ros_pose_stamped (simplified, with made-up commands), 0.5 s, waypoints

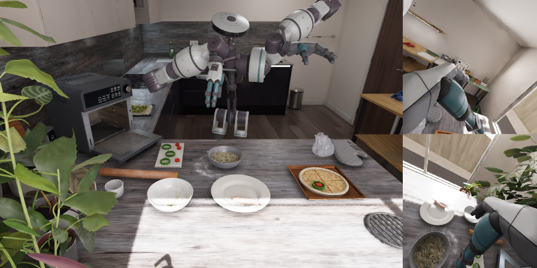R 679 53 366, 0 0 -100, 100 0 0, 119, tips 21 -14 152, 30 130 154, 6 130 155. L 509 498 544, 76 53 -38, 54 -84 -9, 119, tips 21 14 152, 29 -130 154, 6 -128 155. Base. Camera 1805 331 737, -86 -27 -43, -30 96 0
right_pose: {position: {x: 0.6789, y: 0.0534, z: 0.3661}, orientation: {x: -0.707, y: -0.707, z: 0.000, w: 0.002}}
right_gripper: {position: 0.1190}
right_thumb: {thumb_x: 0.0213, thumb_y: -0.0136, thumb_z: 0.1519}
right_index: {index_x: 0.0299, index_y: 0.1296, index_z: 0.1536}
right_middle: {middle_x: 0.0058, middle_y: 0.1303, middle_z: 0.1545}
left_pose: {position: {x: 0.5086, y: 0.4984, z: 0.5440}, orientation: {x: -0.805, y: -0.211, z: -0.520, w: 0.194}}
left_gripper: {position: 0.1190}
left_thumb: {thumb_x: 0.0214, thumb_y: 0.0136, thumb_z: 0.1519}
left_index: {index_x: 0.0295, index_y: -0.1297, index_z: 0.1536}
left_middle: {middle_x: 0.0058, middle_y: -0.1279, middle_z: 0.1545}
base: {forward: 0.0000, left: 0.0000, turn_left: 0.000}

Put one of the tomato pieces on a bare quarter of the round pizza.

right_pose: {position: {x: 0.6778, y: 0.0533, z: 0.3676}, orientation: {x: -0.707, y: -0.707, z: 0.000, w: 0.001}}
right_thumb: {thumb_x: 0.0212, thumb_y: -0.0135, thumb_z: 0.1519}
right_index: {index_x: 0.0300, index_y: 0.1295, index_z: 0.1536}
left_pose: {position: {x: 0.5073, y: 0.4983, z: 0.5452}, orientation: {x: -0.804, y: -0.211, z: -0.521, w: 0.194}}
left_gripper: {position: 0.0855}
left_thumb: {thumb_x: 0.0213, thumb_y: 0.0135, thumb_z: 0.1519}
left_index: {index_x: 0.0225, index_y: -0.1296, index_z: 0.1525}
left_middle: {middle_x: 0.0087, middle_y: -0.0541, middle_z: 0.0938}
base: {forward: 0.0002, left: 0.0000, turn_left: 0.000}
